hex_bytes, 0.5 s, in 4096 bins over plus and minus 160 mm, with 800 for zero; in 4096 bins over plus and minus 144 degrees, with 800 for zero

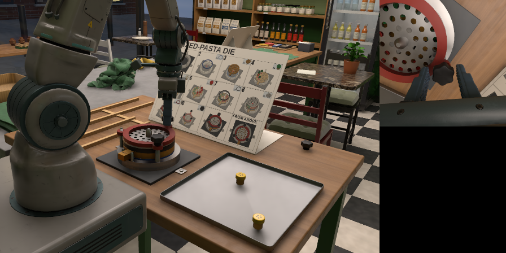R -49 338 930, -1 100 0, 0 0 100, 41. Base. Camera 437, 1 36 93, 100 -3 0

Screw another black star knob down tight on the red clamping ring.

8037FC8037FE800716F27800800800
